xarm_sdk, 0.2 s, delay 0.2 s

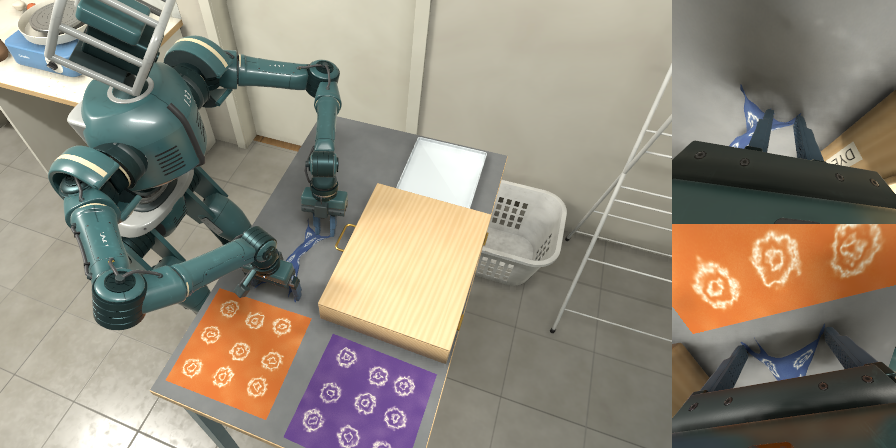R 400 -152 13, 0 7 -100, -100 -2 0, 107. L 444 52 15, 5 -22 -98, 98 19 0, 29. Base. Camera 827 -661 1091, -27 55 -79, 92 38 -5
right.set_servo_cartesian([400.2, -152.4, 13.4, -179.8, 4.3, -89.0])
right.set_gripper_position(831)
left.set_servo_cartesian([444.4, 52.3, 14.6, 179.8, 12.8, 101.1])
left.set_gripper_position(226)
base.move(0.0, 0.0, 0.0)

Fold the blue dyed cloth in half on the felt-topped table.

right.set_servo_cartesian([398.8, -163.9, -9.6, -181.6, 2.9, -89.6])
right.set_gripper_position(845)
left.set_servo_cartesian([443.8, 55.0, -9.3, 180.7, 12.8, 99.7])
